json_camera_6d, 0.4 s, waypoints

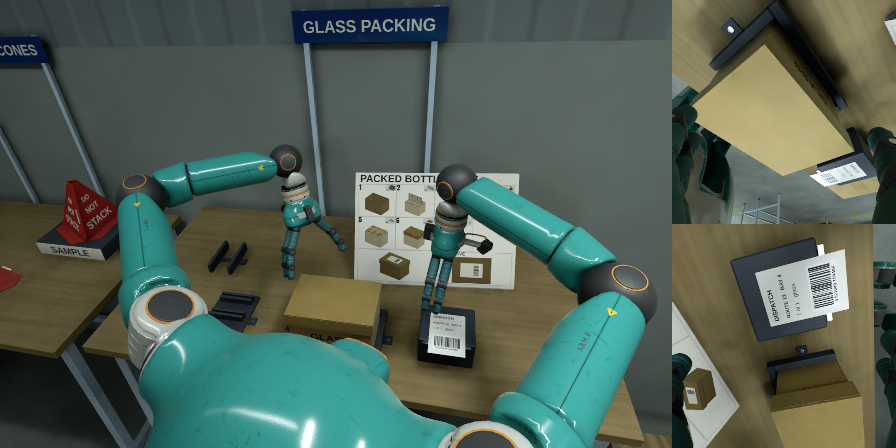R 218 118 920, 2 81 59, -41 55 -73, 126, tips 0 -81 142, 12 80 143, -12 80 143. L -46 80 1020, 27 92 29, 81 -37 46, 126, tips 0 75 145, 12 -74 146, -12 -74 147. Base. Camera 1681, -6 -82 -57
{"right": {"position": [0.218, 0.118, 0.920], "rotation": [0.914, 0.227, -0.337, -0.406, 0.547, -0.732], "gripper": 0.126, "thumb": [0.000, -0.081, 0.142], "index": [0.012, 0.080, 0.143], "middle": [-0.012, 0.080, 0.143]}, "left": {"position": [-0.046, 0.080, 1.020], "rotation": [-0.528, -0.109, 0.842, 0.806, -0.375, 0.457], "gripper": 0.126, "thumb": [0.000, 0.075, 0.145], "index": [0.012, -0.074, 0.146], "middle": [-0.012, -0.074, 0.147]}, "base": [0.000, 0.000, 0.000]}

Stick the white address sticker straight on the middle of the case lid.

{"right": {"position": [0.217, 0.117, 0.923], "rotation": [0.914, 0.225, -0.338, -0.406, 0.544, -0.734], "gripper": 0.126, "thumb": [0.000, -0.081, 0.142], "index": [0.012, 0.080, 0.143], "middle": [-0.012, 0.080, 0.143]}, "left": {"position": [-0.047, 0.079, 1.023], "rotation": [-0.529, -0.107, 0.842, 0.806, -0.375, 0.458], "gripper": 0.126, "thumb": [0.000, 0.074, 0.145], "index": [0.012, -0.073, 0.147], "middle": [-0.012, -0.074, 0.147]}, "base": [-0.021, -0.012, -0.058]}
